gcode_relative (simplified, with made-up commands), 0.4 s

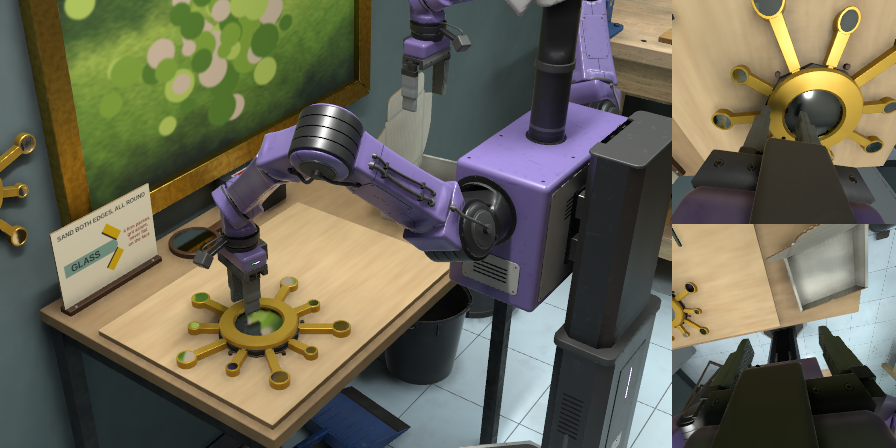R 351 -80 333, 0 0 -100, 0 -100 0, 94. L 435 367 57, 0 0 -100, -97 26 0, 38. Base. Camera -540 1318 1035, 53 -67 -52, -78 -62 -1

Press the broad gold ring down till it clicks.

T2 G91 G1 X-33.2 Y9.1 Z0.4 A-0.3 B0.2 C0.0 S89.6
